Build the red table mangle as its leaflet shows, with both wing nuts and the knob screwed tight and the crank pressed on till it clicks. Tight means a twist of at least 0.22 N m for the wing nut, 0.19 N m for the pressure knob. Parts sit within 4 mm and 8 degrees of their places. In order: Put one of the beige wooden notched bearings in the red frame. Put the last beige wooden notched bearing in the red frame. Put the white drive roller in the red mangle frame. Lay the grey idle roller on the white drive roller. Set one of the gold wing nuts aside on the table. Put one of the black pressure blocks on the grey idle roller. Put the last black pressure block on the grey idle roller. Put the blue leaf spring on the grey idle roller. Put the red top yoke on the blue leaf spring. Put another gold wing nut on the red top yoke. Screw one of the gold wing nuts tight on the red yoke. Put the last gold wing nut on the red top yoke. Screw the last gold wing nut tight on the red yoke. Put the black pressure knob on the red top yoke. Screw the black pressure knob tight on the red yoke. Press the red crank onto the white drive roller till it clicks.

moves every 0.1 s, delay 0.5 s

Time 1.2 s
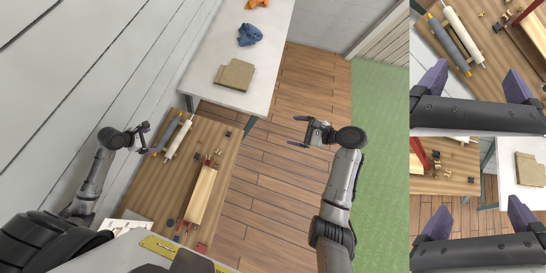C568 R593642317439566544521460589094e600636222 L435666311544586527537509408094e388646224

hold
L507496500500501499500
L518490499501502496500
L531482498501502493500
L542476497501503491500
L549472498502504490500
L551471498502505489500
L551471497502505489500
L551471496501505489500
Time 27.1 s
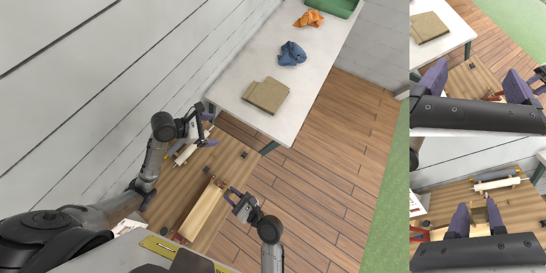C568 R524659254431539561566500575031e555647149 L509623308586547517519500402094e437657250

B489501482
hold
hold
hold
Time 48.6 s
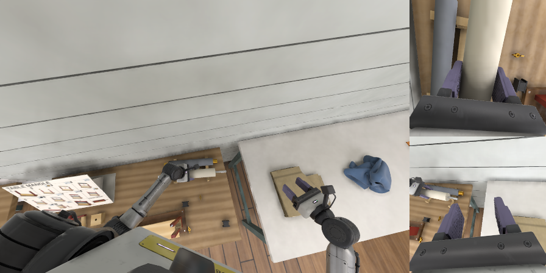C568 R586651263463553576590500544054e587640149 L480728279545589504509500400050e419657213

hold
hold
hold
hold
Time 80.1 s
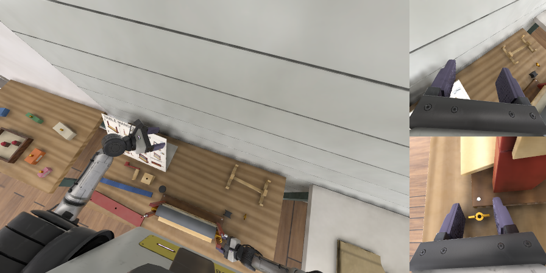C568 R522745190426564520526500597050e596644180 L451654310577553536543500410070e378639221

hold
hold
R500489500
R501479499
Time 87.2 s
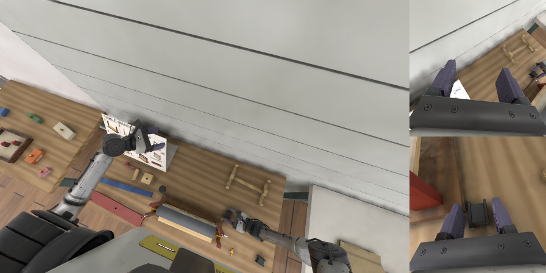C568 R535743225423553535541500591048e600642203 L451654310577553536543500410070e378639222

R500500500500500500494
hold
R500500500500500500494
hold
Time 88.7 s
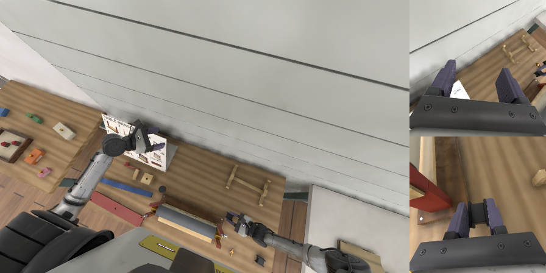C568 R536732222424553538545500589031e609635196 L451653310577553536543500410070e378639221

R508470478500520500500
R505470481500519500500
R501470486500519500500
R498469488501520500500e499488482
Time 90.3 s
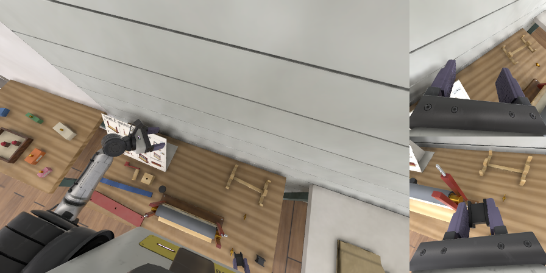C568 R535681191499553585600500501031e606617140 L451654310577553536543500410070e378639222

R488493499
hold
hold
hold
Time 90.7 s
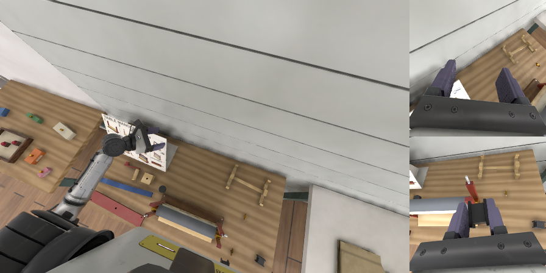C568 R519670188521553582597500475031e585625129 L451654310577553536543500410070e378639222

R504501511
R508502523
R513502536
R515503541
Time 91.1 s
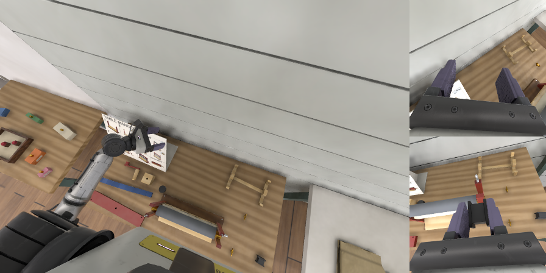C568 R512667187528553580595500467031e576627126 L451654310577553536543500410070e378639221

R513507537
R509511526
R505515513e502509511
R501518504e501507508
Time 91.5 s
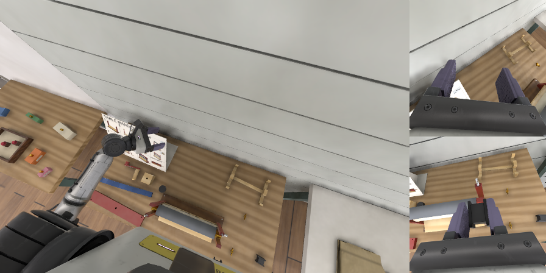C568 R514667192528553580595500468031e577628128 L451654310577553536543500410070e378639221

R500516500e500504505
R500513499e499502503
R500511499e499502503
R500510500499500500500
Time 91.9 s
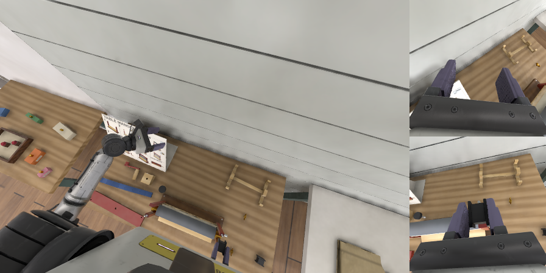C568 R519670207528553580595500468031e578633134 L451654310577553536543500410070e378639221

R500507500
hold
hold
hold
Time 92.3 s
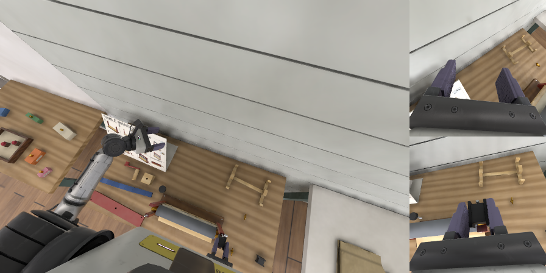C568 R519677208527553580595500468031e579635137 L451653310577553536543500410070e378639222

R500510500
R501520500
R501526500
R501526499
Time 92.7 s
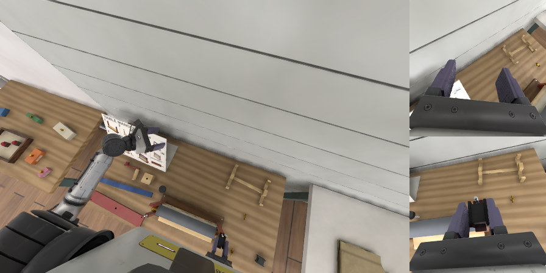C568 R519680208527554580595500468031e578635137 L451654310577553536543500410070e378639222

R501522499
R501516500
R501512500
R501510500
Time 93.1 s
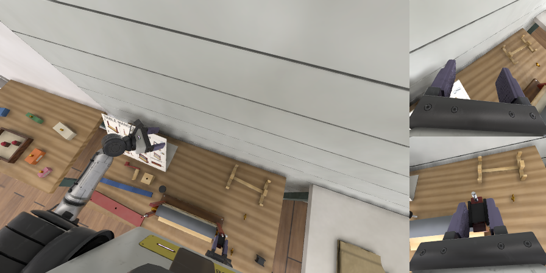C568 R519685208527553580595500468031e578636138 L451654310577553536543500410070e378639221

R501506500
hold
hold
R501501500500500500523
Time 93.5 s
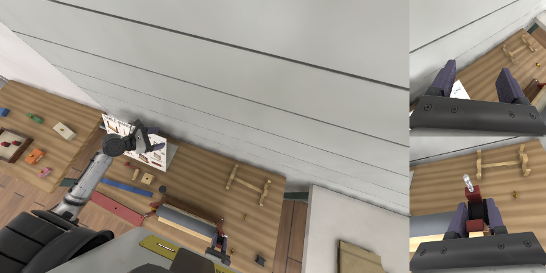C568 R519693208527553580595500468031e576638140 L451654310577553536543500410070e378639222

hold
hold
hold
hold
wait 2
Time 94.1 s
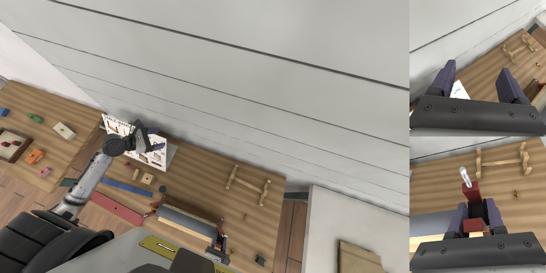C568 R519695208527553580595500468031e576639140 L451654310577553536543500410070e378639221

hold
R498498493
R493495482e499497494
R488490470
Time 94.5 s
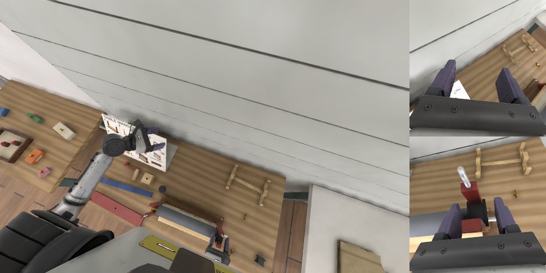C568 R519696208527553580595500468054e576639140 L451654310577553536543500410070e378639221

R485484462
R487471467
R493456483
R499447497e507485487
R501444501e507486489
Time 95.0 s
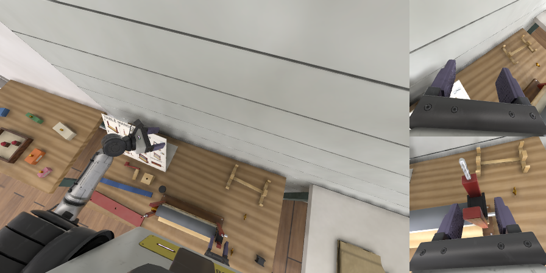C568 R518694203527553580595500468054e575638139 L451653310577553536543500410070e378639222

R500451501e504487490
R500462500e501490491
R500477501
R501490501
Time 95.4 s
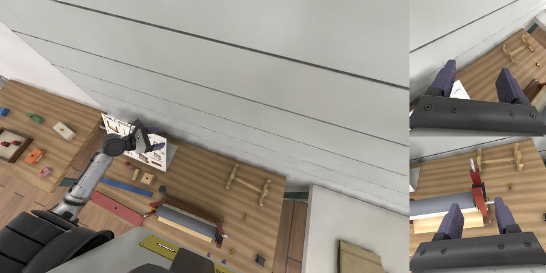C568 R514680192527554580595500468054e575632131 L451653310577553536543500410070e378639222

hold
R500500500
hold
B500504500
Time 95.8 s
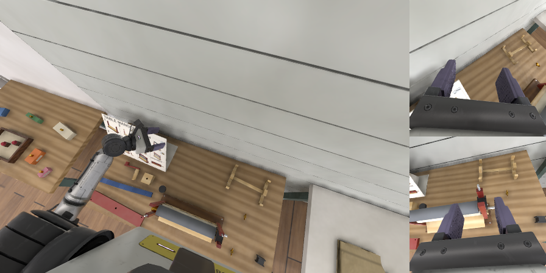C568 R514661192527554580595500468054e577627127 L451654310577553536543500410070e378639222

B500516500
B500532500
B500545501
B500548501
B499541500
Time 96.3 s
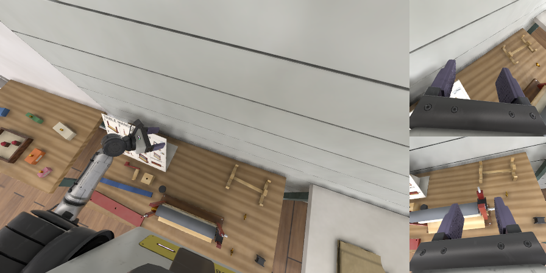C568 R514660192527553580595500468054e577626126 L451653310577553536543500410070e378639222

B499527500
hold
hold
hold
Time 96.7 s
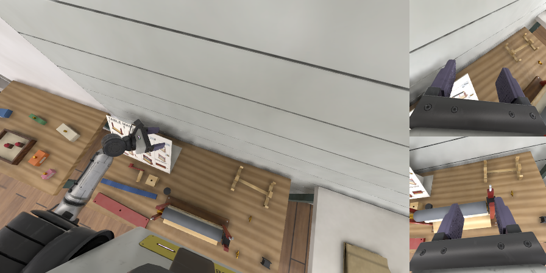C568 R514660192527553580595500468054e577626126 L451653310577553537543500410070e378639222

hold
hold
hold
hold
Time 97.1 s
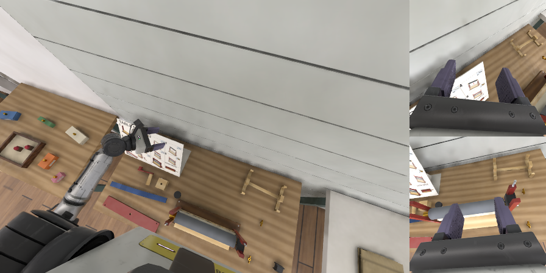C568 R513660192527553580595500467054e577626126 L451653310577553536543500410070e378639222

hold
R506500498500504500500
R513500496500509500500
R521501494500513500500
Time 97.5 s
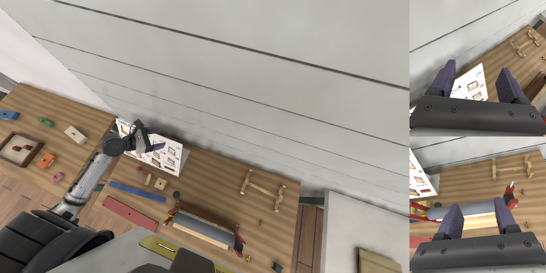C568 R514660192527553580595500468054e577626126 L451653310577553536543500410070e378639222

R526501492499516500500
R529502491499518500500
R530502490499519501500
R531503489500520501500
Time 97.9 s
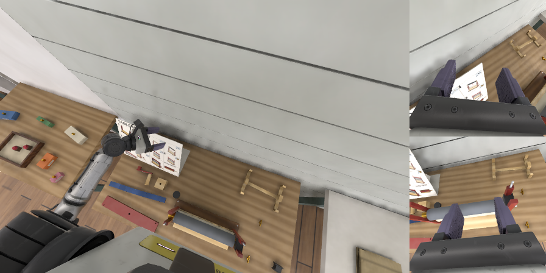C568 R515660192529553579594500466054e577626126 L451653310577553536543500410070e378639222

R531504489500520500500
R532507488499519500500e507495500
R533508488499519500500e509496501
R534510489500519500500
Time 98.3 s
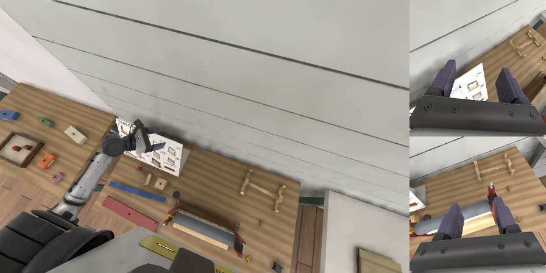C568 R525661189545554571584500446054e578623124 L451653310577553536543500410070e378639222

R533512488500519500500e504491495
R533515487500519500500e500488492
R533517486499519501500
R534520487499519501500
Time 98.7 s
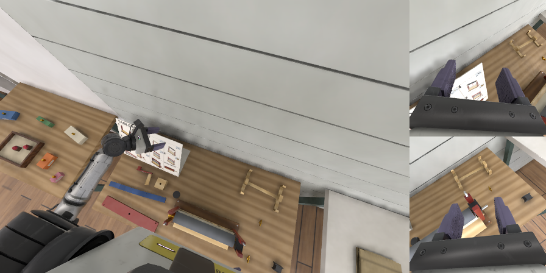C568 R538663184563555555566500425054e580620122 L451653310577553536543500410070e378639222

R534524488500519500500
R533528487500520500500
R532531487500520501500
R532535487500519501500e502506505
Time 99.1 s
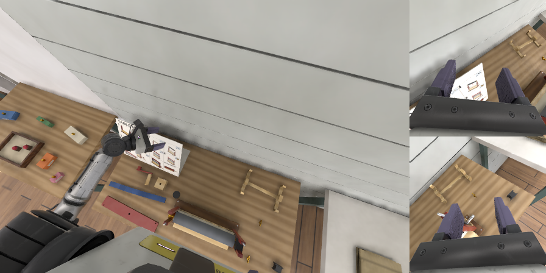C568 R552668180575555536543500410054e583616121 L451653310577553536543500410070e378639222

R531539487500519501500e500509507
R529542488499518501500e493512506
R528545489500518501500e480515502
R525547490500517501500e475519503
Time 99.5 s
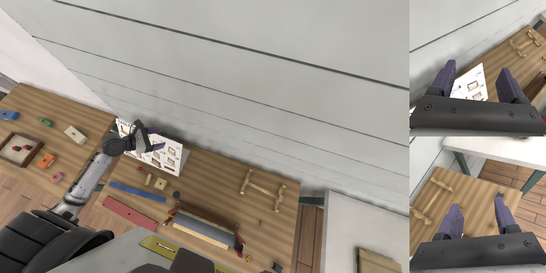C568 R567678174582556514516500401054e585615121 L451653310577553536543500410070e378639222

R523547490500516501500e471521505
R521547491500514501500e473524510
R519544492500513501500e470524512
R514535494500510501500e471521512
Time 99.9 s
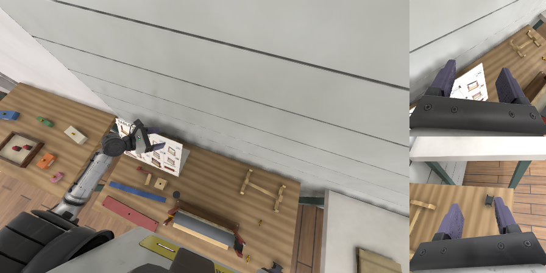C568 R580694169582556491489500401054e584619123 L451653310577553536543500410070e378639222

R509525496500507500500e476515509
R504513498500503500500e487509505
hold
hold
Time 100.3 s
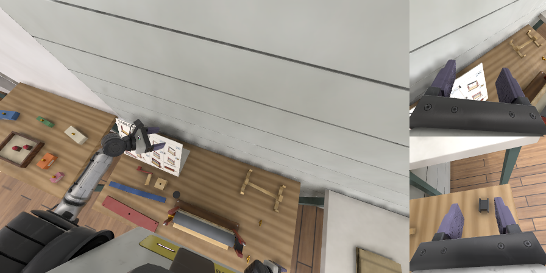C568 R591714165577557472466500406054e573627126 L451653310577553536543500410070e378639221

R500500500
R501502500
R505509498500500499500
R510517496499500497500e493510511
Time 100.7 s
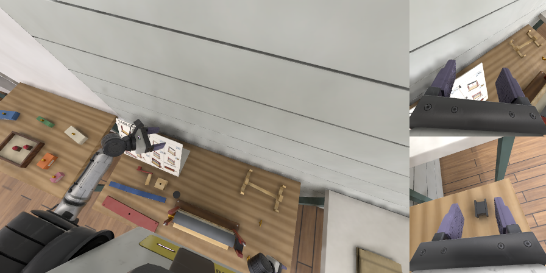C568 R595725163573557463455500411054e563635130 L451653310577553536543500410070e378639221

R511522494499500497500e487514515
R509524495499501497500e490515517
R506522496
R505519498
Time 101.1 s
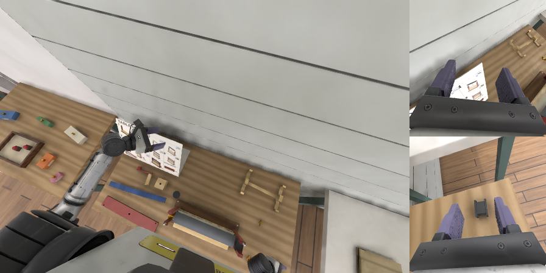C568 R595725163573557464456500410054e563635130 L451653310577553536543500410070e378639222

R502518498
R501516499
R500510501
hold
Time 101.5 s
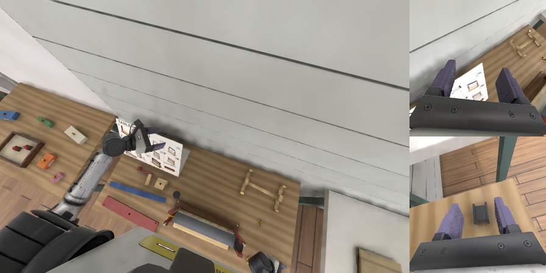C568 R599734161576554462455501411054e560640135 L451653310577553536543500410070e378639222

R500500499
hold
hold
hold
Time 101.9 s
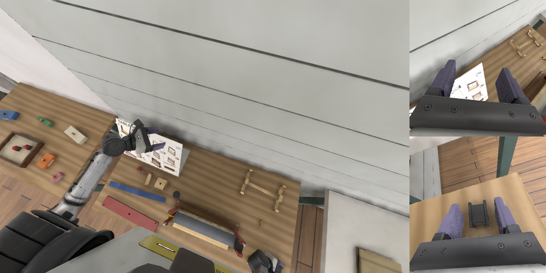C568 R601742160576553462455501411054e559644142 L451653310577553536543500410070e378639222

R500500500500500500494
hold
hold
hold
